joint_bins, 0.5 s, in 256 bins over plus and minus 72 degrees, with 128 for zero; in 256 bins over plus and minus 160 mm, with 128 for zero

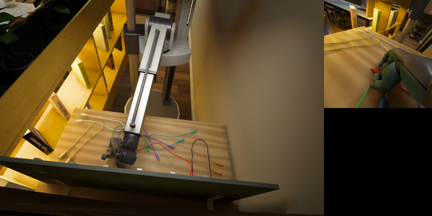R joints 17 75 292 -33 -104 170, 656 -324 9, 2 -43 -90, -100 -4 0, 8, tips 17 28 104, 18 67 105, 6 36 87, -8 32 78, -19 32 70. Torso joints 705. Base. Camera 1011 -161 899, -57 15 -81, 12 99 9

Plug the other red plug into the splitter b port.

129 126 133 129 129 128 21 128 129 128 128 128 128 128 128 128 128 128 128 128 128 128 128 128 128 128
